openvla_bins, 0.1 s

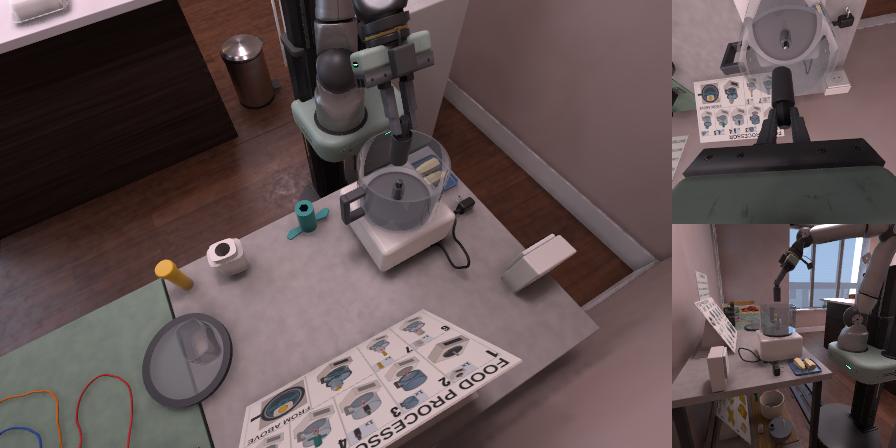R 109 -162 533, 28 84 47, 91 -38 15, 18. Base. Camera 747, -6 -48 -87

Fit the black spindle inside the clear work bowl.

131 133 137 128 125 124 1 128 128 128
